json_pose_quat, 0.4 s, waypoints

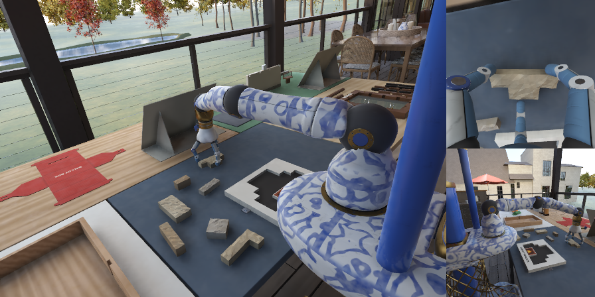R 694 -87 27, 0 1 -100, -66 -75 -1, 93, tips 0 -54 147, 47 28 147, -47 28 147. Base. Camera -106 573 600, 65 -61 -46, -71 -69 -10
{"arm": {"position": [0.694, -0.087, 0.027], "rotation": [0.004, -0.936, 0.353, 0.003], "gripper": 0.093, "thumb": [0.000, -0.054, 0.147], "index": [0.047, 0.028, 0.147], "middle": [-0.047, 0.028, 0.147]}, "base": [0.000, 0.000, 0.000]}

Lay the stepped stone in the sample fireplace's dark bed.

{"arm": {"position": [0.694, -0.087, 0.023], "rotation": [0.003, -0.936, 0.352, 0.005], "gripper": 0.082, "thumb": [0.000, -0.051, 0.147], "index": [0.041, 0.024, 0.147], "middle": [-0.041, 0.024, 0.147]}}
